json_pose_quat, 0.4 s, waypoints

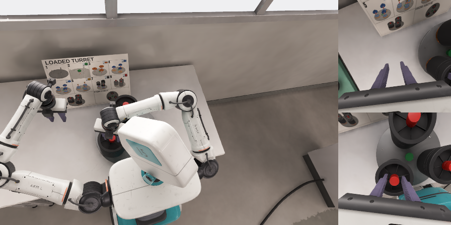R 299 123 184, 0 0 -100, -41 -91 0, 50. L 439 346 203, 0 0 -100, -21 -98 0, 41. Base. Camera -26 146 1196, 35 -30 -89, -28 -94 20
{"right": {"position": [0.299, 0.123, 0.184], "rotation": [0.001, 0.978, -0.210, -0.001], "gripper": 0.050}, "left": {"position": [0.439, 0.346, 0.203], "rotation": [0.000, 0.994, -0.105, 0.001], "gripper": 0.041}, "base": [0.000, 0.000, 0.000]}

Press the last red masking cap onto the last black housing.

{"right": {"position": [0.309, 0.090, 0.228], "rotation": [0.000, 0.978, -0.209, -0.001]}}
